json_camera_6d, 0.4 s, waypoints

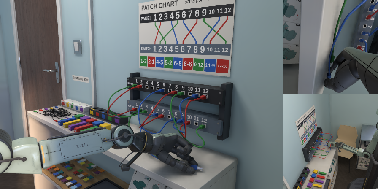R 165 236 811, 82 53 -23, 41 -25 88, 12, tips 19 34 149, 21 78 151, 8 53 89, -13 48 80. Base. Camera 411, 0 -98 -20
{"arm": {"position": [0.165, 0.236, 0.811], "rotation": [-0.404, 0.810, 0.424, 0.411, -0.253, 0.876], "gripper": 0.012, "thumb": [0.019, 0.034, 0.149], "index": [0.021, 0.078, 0.151], "middle": [0.008, 0.053, 0.089], "ring": [-0.013, 0.048, 0.080]}, "base": [0.000, 0.000, 0.000]}

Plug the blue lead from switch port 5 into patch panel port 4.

{"arm": {"position": [0.165, 0.238, 0.811], "rotation": [-0.407, 0.810, 0.423, 0.412, -0.251, 0.876], "gripper": 0.003, "thumb": [0.019, 0.041, 0.149], "index": [0.021, 0.071, 0.151], "middle": [0.008, 0.053, 0.089], "ring": [-0.013, 0.048, 0.079]}, "base": [0.000, 0.000, 0.000]}
